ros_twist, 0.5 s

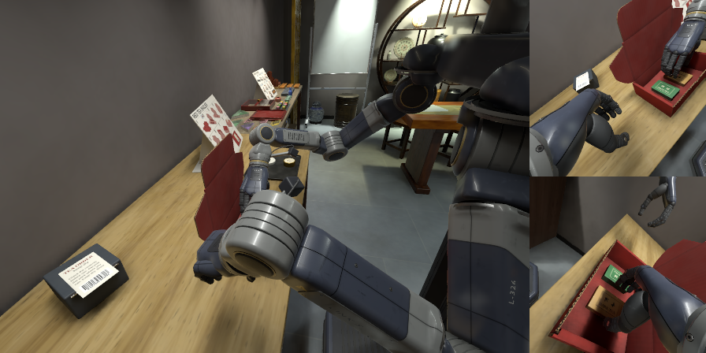R 495 18 858, 0 7 -100, -2 100 7, 66, tips 15 5 124, 21 86 125, 4 86 125, -13 86 122, -28 88 109. L 462 306 952, -8 -24 -97, -94 33 0, 38, tips 15 -20 124, 21 -73 125, 4 -74 126, -13 -74 122, -27 -76 109. Base. Camera 334 584 1317, 21 -84 -49, -97 -22 -4

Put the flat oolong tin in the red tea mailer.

right_twist: {linear: {x: -0.015, y: -0.150, z: 0.096}, angular: {x: -0.07, y: 0.00, z: -0.20}}
right_gripper: {position: 0.064}
right_thumb: {thumb_x: 0.000, thumb_y: 0.000, thumb_z: 0.000}
right_index: {index_x: 0.000, index_y: 0.000, index_z: 0.000}
right_middle: {middle_x: 0.000, middle_y: 0.000, middle_z: 0.000}
right_ring: {ring_x: 0.000, ring_y: 0.000, ring_z: 0.000}
right_little: {little_x: 0.000, little_y: 0.000, little_z: 0.000}
left_twist: {linear: {x: 0.000, y: 0.000, z: 0.000}, angular: {x: 0.00, y: 0.00, z: 0.00}}
left_gripper: {position: 0.038}
left_thumb: {thumb_x: 0.000, thumb_y: 0.000, thumb_z: 0.000}
left_index: {index_x: 0.000, index_y: 0.000, index_z: 0.000}
left_middle: {middle_x: 0.000, middle_y: 0.000, middle_z: 0.000}
left_ring: {ring_x: 0.000, ring_y: 0.000, ring_z: 0.000}
left_little: {little_x: 0.000, little_y: 0.000, little_z: 0.000}
cmd_vel: {linear: {x: 0.000, y: 0.000}, angular: {z: 0.000}}
